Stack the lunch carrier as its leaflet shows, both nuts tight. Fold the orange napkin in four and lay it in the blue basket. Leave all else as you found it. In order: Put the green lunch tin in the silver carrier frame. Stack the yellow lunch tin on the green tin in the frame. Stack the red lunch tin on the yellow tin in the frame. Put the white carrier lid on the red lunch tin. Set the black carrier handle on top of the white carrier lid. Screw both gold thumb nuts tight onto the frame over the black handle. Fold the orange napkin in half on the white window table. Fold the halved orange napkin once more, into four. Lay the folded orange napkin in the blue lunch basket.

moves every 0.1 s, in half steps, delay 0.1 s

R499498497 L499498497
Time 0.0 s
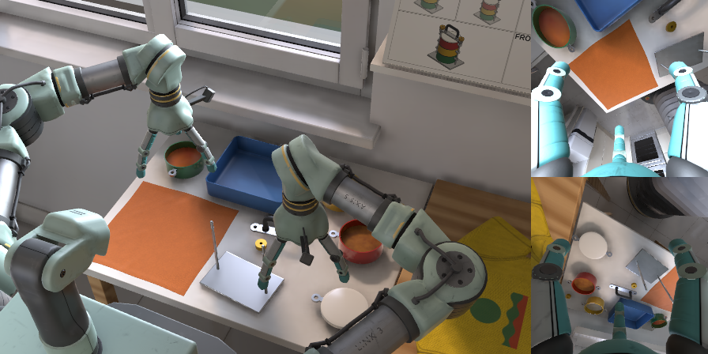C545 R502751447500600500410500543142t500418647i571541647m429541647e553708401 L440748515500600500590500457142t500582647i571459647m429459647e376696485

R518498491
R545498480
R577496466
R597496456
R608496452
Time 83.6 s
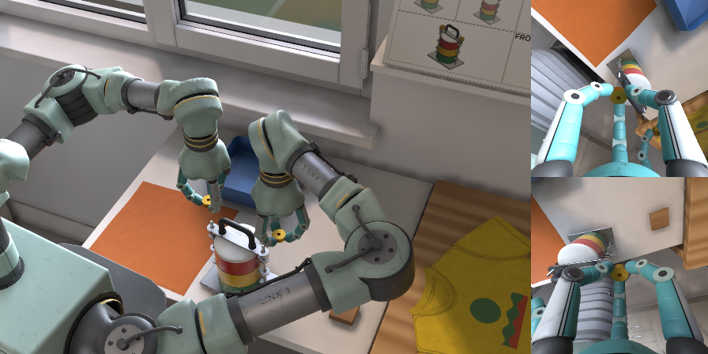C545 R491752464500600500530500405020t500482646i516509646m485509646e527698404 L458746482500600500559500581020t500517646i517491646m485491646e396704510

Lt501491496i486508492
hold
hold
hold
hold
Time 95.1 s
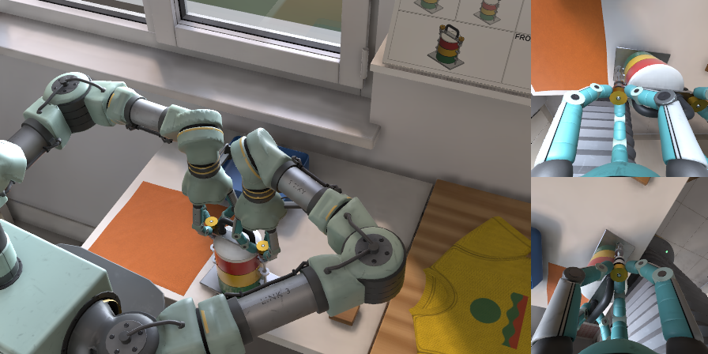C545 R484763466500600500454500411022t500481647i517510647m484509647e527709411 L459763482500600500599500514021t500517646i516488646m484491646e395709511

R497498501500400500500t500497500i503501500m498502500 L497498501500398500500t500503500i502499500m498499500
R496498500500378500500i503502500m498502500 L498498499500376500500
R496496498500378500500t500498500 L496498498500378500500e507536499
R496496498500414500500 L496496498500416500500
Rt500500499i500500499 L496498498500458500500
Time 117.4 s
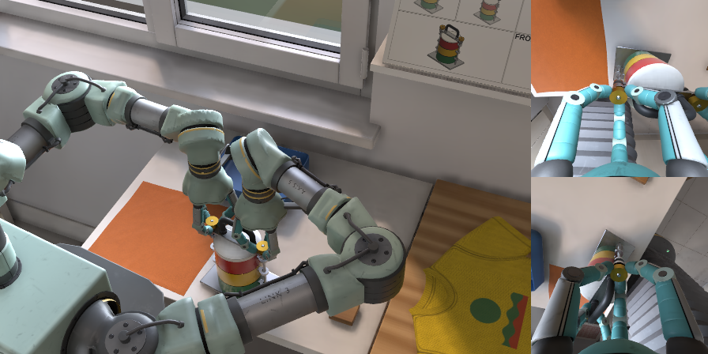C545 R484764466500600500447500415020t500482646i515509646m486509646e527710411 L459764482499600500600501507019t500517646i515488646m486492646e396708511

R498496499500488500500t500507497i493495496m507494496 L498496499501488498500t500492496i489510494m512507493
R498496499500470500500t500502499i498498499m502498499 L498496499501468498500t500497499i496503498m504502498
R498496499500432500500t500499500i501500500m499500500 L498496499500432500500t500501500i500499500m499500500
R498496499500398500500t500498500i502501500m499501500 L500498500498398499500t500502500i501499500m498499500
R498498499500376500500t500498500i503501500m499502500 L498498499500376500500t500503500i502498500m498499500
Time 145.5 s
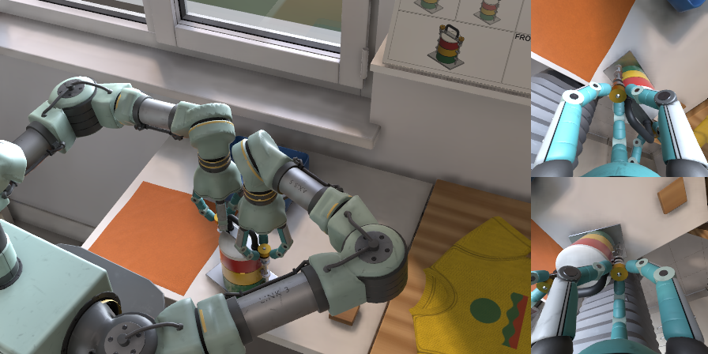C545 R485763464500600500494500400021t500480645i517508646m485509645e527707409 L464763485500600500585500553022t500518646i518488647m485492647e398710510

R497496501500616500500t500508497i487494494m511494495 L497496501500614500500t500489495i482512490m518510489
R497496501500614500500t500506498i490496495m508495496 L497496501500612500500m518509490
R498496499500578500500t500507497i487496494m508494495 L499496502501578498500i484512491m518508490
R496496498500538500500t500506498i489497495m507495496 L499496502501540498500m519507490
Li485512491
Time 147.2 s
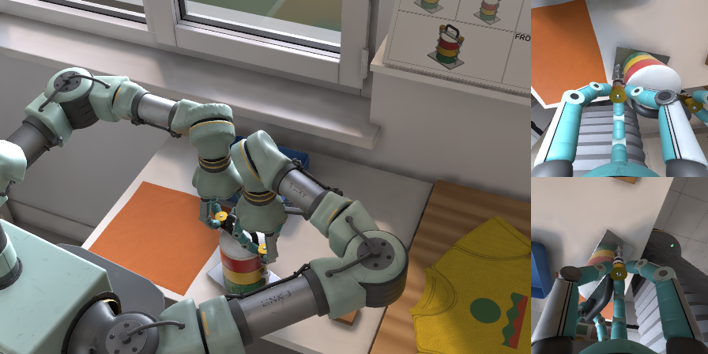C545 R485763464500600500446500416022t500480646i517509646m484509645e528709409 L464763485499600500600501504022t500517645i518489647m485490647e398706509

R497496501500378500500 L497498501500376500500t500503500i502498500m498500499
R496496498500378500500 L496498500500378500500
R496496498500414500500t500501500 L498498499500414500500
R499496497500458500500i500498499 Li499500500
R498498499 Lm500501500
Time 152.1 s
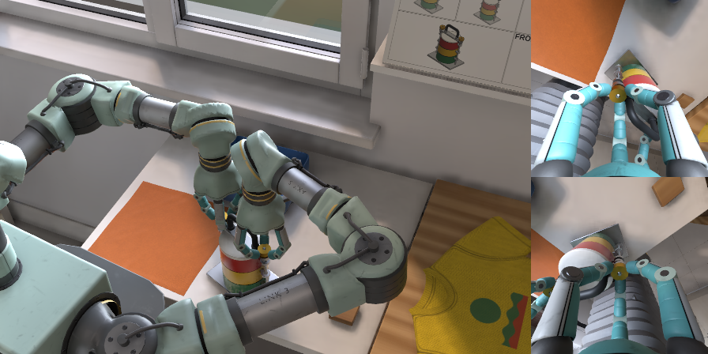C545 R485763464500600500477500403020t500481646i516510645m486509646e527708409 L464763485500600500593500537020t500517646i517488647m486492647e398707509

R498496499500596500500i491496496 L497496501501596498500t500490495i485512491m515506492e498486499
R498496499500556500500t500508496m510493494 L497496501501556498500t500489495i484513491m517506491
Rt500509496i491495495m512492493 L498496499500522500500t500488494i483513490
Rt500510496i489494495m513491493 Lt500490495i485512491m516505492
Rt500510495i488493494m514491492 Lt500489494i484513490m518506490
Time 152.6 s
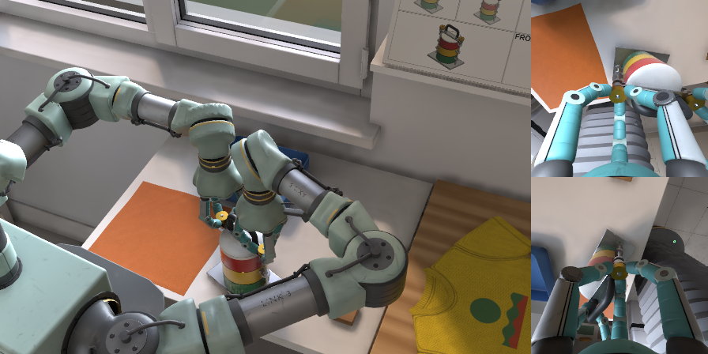C545 R485763465500600500431500427020t500482646i516510645m486509646e528711409 L464763485500600500599500486019t500516646i517489647m486492646e398705509

R499496497t500511495m515490491 Lm518506491
Lt500490495i485512491m516505492
R499496497500494500500t500506498i494496497m508495496 L498496499500492500500t500495498i492506496m508503496
R499496497500482500500t500499500i501500500m501500500 L498496499500480500500t500499500i499500500m499500500
R499496497500454500500t500498500i502501500m499501500 L498496499500452500500t500501500i501499500m498500500
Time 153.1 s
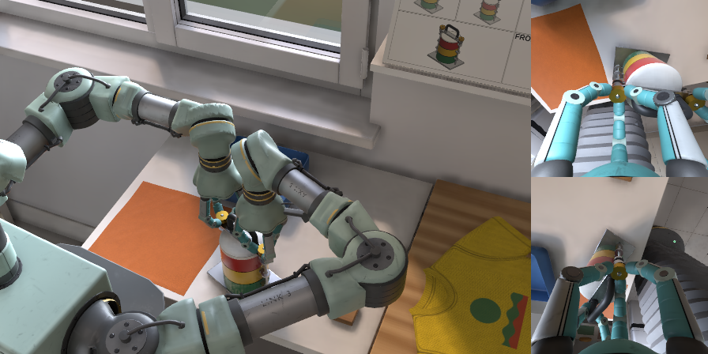C545 R485763465500600500432500427019t500482646i515510645m486509646e528711409 L464763486500600500599500487019t500516646i518489647m487492646e398705509

R498496499500416500500m499501500 L498496499500416500500t500503500i501498500m497499500
R498498499501386498500 L496498498498388499500t500504500i502498500m497499500
R496498498501372498500 L496498498500374500500e503536504
R496498498501394498500m501500499 L495498497500394500500i500499499
R496496498500438500500 L496498498500438500500t500501500i499501499m498499500
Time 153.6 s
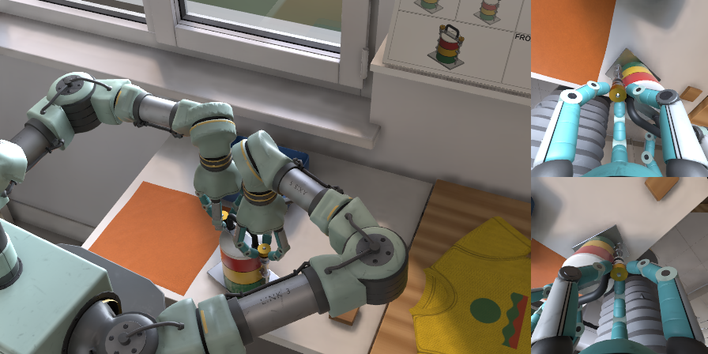C545 R485763464500600500490500400025t500479646i517511645m483510647e527707409 L464763486500600500587500550027t500520646i521487647m483490646e398709509

R498496499500476500500 L498498499500476500500t500501500
hold
Ri499499500
hold
Rt500503501i498498501m503497501 Lt500495500i496503500m503503500
R496498498500502500500 L496498498500502500500
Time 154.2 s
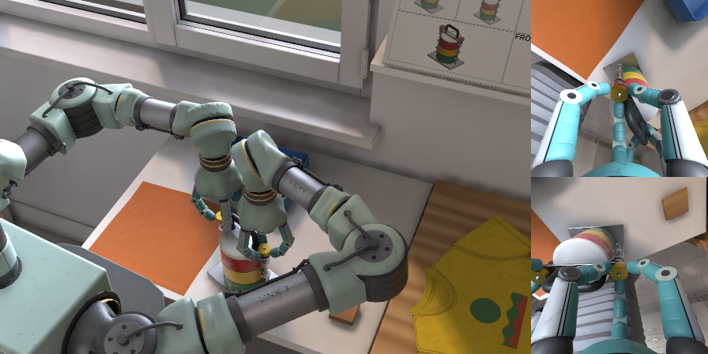C545 R485763464500600500518500402024t500479646i517510646m484510646e527705408 L464763486500600500569500572029t500521647i520488647m481489646e398711509

R496498498500512500500t500499500i501500500m499499500 L496498498500514500500t500495500i496503500m504503500
R496498498500532500500t500504497i495497497m505496496 L496498498500532500500t500501500i500501500m504503500
R497498501500558500500t500509496i488493494m511493493 L496498498500558500500t500501499m504503500
R497498501500588500500t500512494i485491492m515491491 L496498498500586500500m504502500
R497496501500608500500i486492493 L498496499501608498500t500494498i494504498m504501498
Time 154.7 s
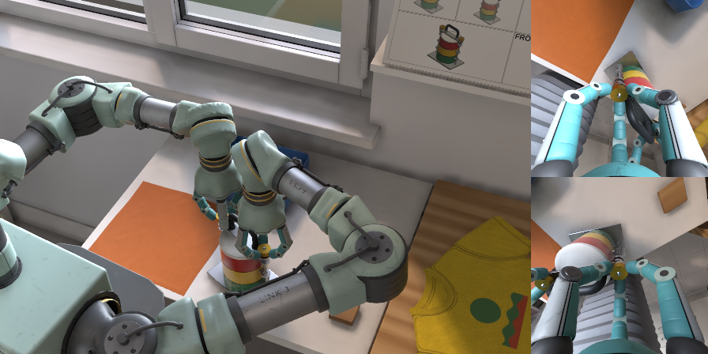C545 R485763464500600500494500400020t500481646i515509645m486509646e527707409 L464763485500600500585501553023t500521647i518489647m486493647e398709509

R498496499500616500500t500511495 L497496501501616498500t500489497i488507495m509504495
R498496499500596500500 L497496501499596497500t500486494i483512491m513507491
R498496499500556500500m513490492 L498496499498556499500i484513490m514508491
L498496499500522500500t500487494i484515490m515508491
Lt500491496i490513493m510505494
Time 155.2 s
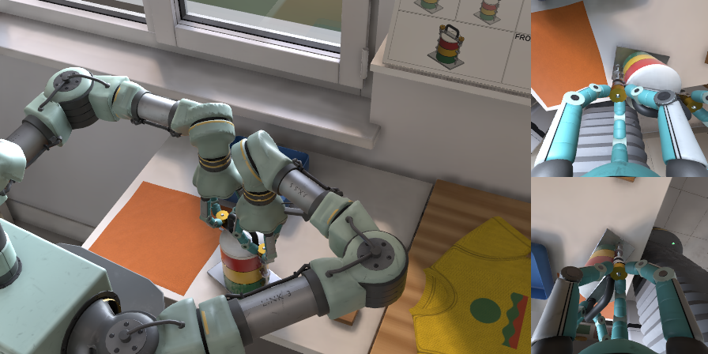C545 R485763465500600500432500427019t500481645i515509645m487509646e528711409 L464763486500600499599500487019t500517646i515486647m487494646e397705509

Lm510504495
Lt500490495i489515492m512505493
R498496499500494500500t500506498i493496497m507495497 L498496499500492500500t500495498i494507497m506502497
R498496499500482500500t500501500i499500500m501500500 L498496499500482500500t500499500i499500500m500501500
R498496499501454498500t500499500i501501500m499501500 L498496499500452500500t500501500i501499500m499500500
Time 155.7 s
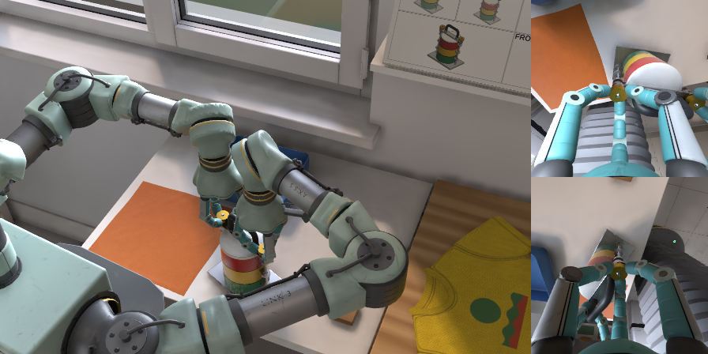C545 R485763464500600500432500427019t500481646i515509645m486509646e528711409 L464763486500600500599500487020t500518646i516487647m487493646e398704509

R496498498501416498500t500498500i502500500 L496496498500416500500t500502500i502498500m498499500e501524503
R496498498498386499500m500500499 L496498500500386500500t500503499i502498499m497499499
R496498498498372499500 L496498500500374500500
R498496499500394500500t500501499 L496498500500394500500i500500499
R498496499500438500500t500502499 L496498498500438500500i499500500
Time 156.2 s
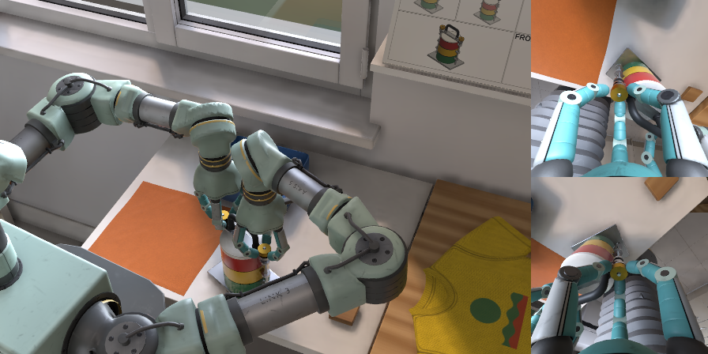C545 R485763464500600500500500400024t500479646i517510646m484510646e527706409 L464763486500600500581500558027t500522646i519484647m484492645e398709509

L496498498500476500500
Rt500501500i499500499 Lt500499500
hold
hold
Ri499499500m501499500 Lt500501500i497506500m502500501
R496498498500504500500t500505498i494495497m507495497 L496498498500506500500
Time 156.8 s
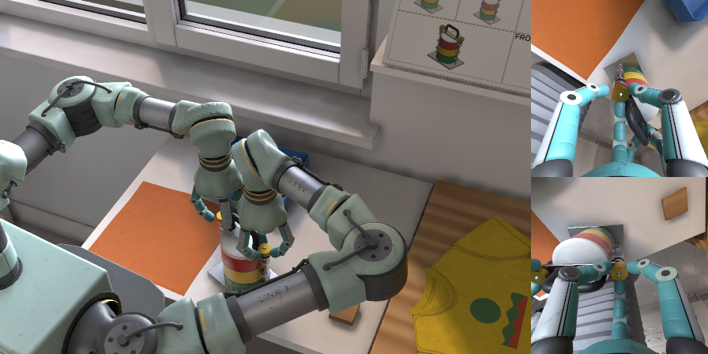C545 R485763464500600500518500402023t500480646i517511645m484510646e527705409 L464763486500600500570500572027t500522646i518485647m483491645e398710509

R496498498500522500500i493495497 L496498498500522500500i497506500m503501501
R496498498500544500500t500505498i493495497m507495497 L498498499500544500500i496504500m504502500
R496496500500574500500t500507497i491495496m508495496 L498496499501574498500i500501500m504502500
R497496501501598498500t500508497i489495495m509493495 L498496499501598498500m504502500e501488498
R498496499501614498500 L498498499501614498500t500498500i496505498m503502499
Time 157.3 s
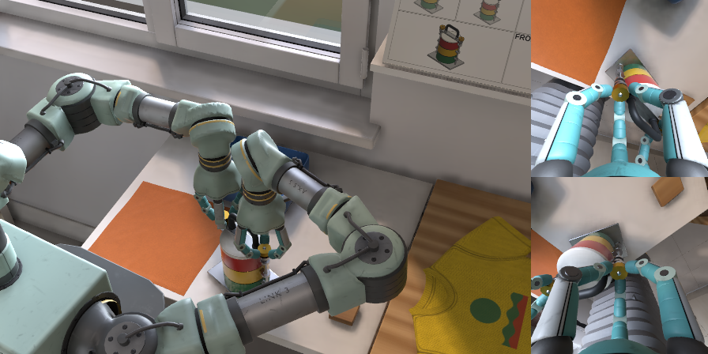C545 R485763464500600500477500403020t500481645i516508645m487509645e527708409 L464763485500600500593500538023t500524646i516488648m487493647e398708509

R498496499501612498500 L497498501500612500500t500492497i488510493m510505494
R498496499500578500500 L499498502500578500500t500487495i481514489m516509490
Lt500487494i480516487m518510488
R498496499500510500500 Lm517508489
Li483516488
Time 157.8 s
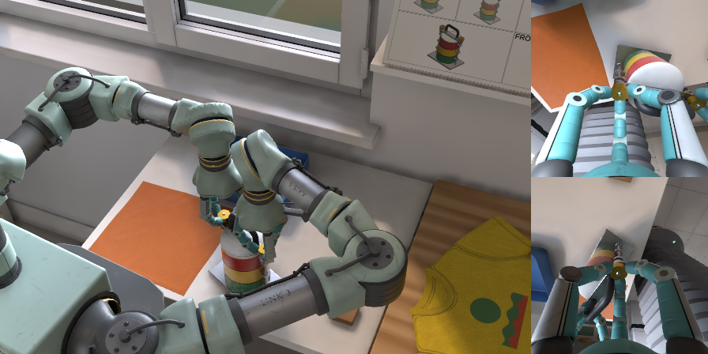C545 R485763465500600500431500428020t500481645i516509645m486509645e528710410 L464763486499600500599501486017t500520645i512488646m490495645e397705509

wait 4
R499496497
hold
Ri490496495m508492495
Rt500509496i489495495m509492494
Rt500510495i487494493m511491493 Li484517489m516507490
Rt500508497i490495496m509493495
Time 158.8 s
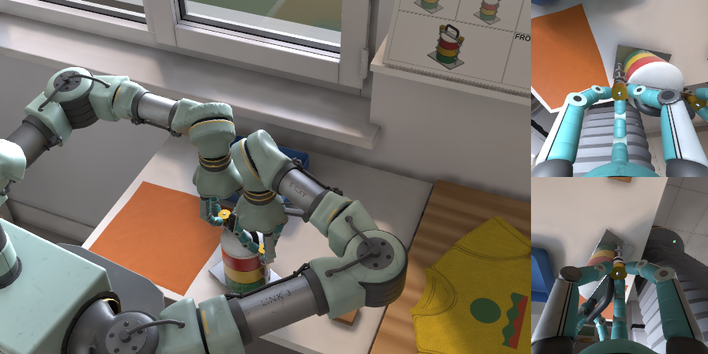C545 R485763464500600500431500428019t500481645i515509645m486508645e528710409 L464763486500600500599500486017t500520645i512488646m490495645e397705509

R498496499500494500500t500504499i495498498m504496498 L501496498498496499500t500494497i492509495m508503495
R498496499500482500500t500499500i501500500m501500500 L504496497500486500500t500499500i499500500m501500500
R498496499500454500500t500499500m499501500 L505496498500462500500t500502500i501499500m499499500
R498496499500416500500i501500500 L503496499501432498500t500503500i502499500m498499500
R498496499500386500500 L500498500501408498500
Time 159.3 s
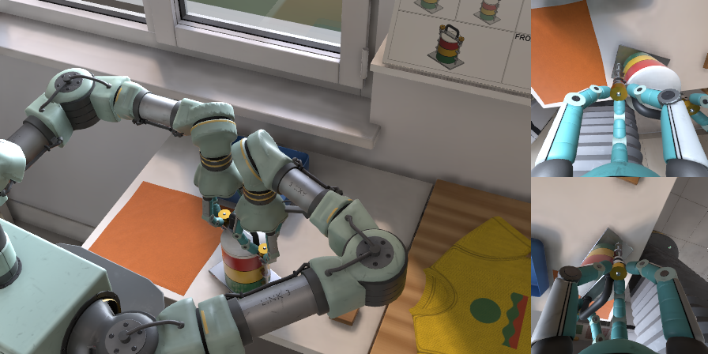C545 R485763464500600500445500416023t500479646i516510645m484509646e528710409 L464763486499600500600501501021t500521645i515485647m488493646e398705509

R496496498500374500500 L498498499500396500500t500501500i500501499
R496496498500394500500 L496496498500414500500t500497500i499501499m499501499
R496498498500438500500 L498498499500450500500
L496498498500480500500m500502499
Ri500499499 Lm500501500
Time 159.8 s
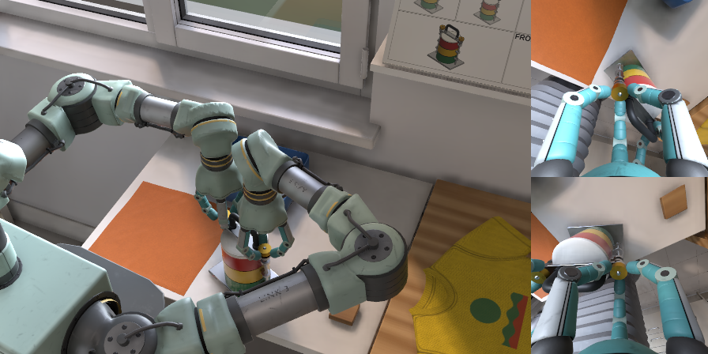C545 R485763464500600500517500401024t500479646i517510646m484510646e527705409 L465763486500600500581500558022t500521646i515486647m486494645e398708509

Lt500498499
Rt500501499i499499499 Lm501500500
Lt500497499
hold
R494498499i499498500
Lt500497499
Lt500497499
hold
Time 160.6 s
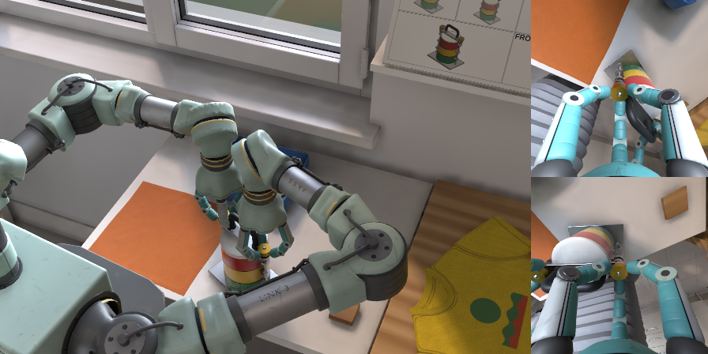C545 R485763464500600500517500401024t500479645i517510645m484510646e527705409 L465763486500600500581500558021t500520645i515485647m487494645e398708509

Ri498498499 Lt500497499
hold
Rt500497501i502500501m502499501 Lt500501501i502505500m502500501
Ri502501501m502498501 Lt500503501
R498496499500504500500i502501501m503498501 L498496499500504500500m503501501
R498498499500522500500t500501500i498499500m503498499 L500498500500514500500m504502501e503510499
R497498501500544500500t500508497i490494495m509494494 L499498502500528500500t500495499i494507497m506503497
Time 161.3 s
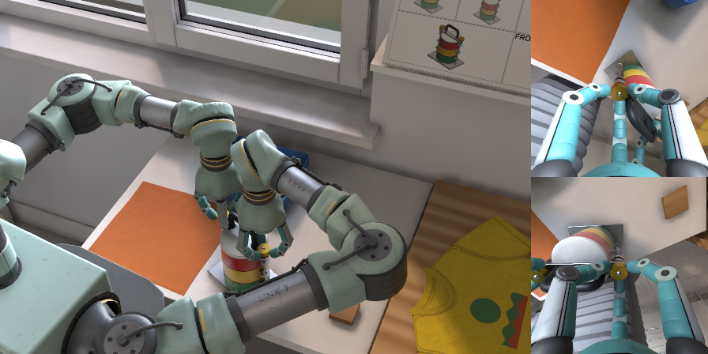C545 R485763464500600500516500401025t500477646i518511646m485509647e527705409 L464763486500600500581500558022t500522646i517487647m488494647e398708509

R499498502501574498500t500513494i484490491m516490489 L497498501501546498500t500489496i486511493m513507492
R499496502501598498500t500511495i486492492m514491491 L497498501501562498500t500485493i480514488m518509487
R498496499501614498500t500508497i490495495m509493494 L497498501501572498500
R498496499502612501500t500509497i489495495m511492494 L498498499500570500500t500492497i487511493m511504494
R498496499502578501500t500508497i491496496m509492495 L498496499500550500500t500491496i486513492m513504493
